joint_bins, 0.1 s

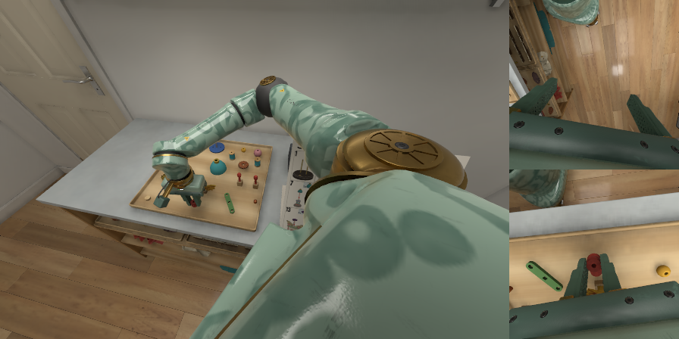R joints 90 42 -105 105 -126 86 -80, 451 -193 52, -1 0 -100, 86 51 -1, 21. L joints 142 62 -112 127 155 -114 99, 349 264 326, 0 0 -100, 0 100 0, 110. Torso joints 333. Base. Head -55 48. Camera 113 -64 548, 38 -55 -74, -82 -57 0

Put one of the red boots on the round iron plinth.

128 128 128 128 128 128 128 34 128 128 128 128 128 128 128 255 128 128 128 128 128 128
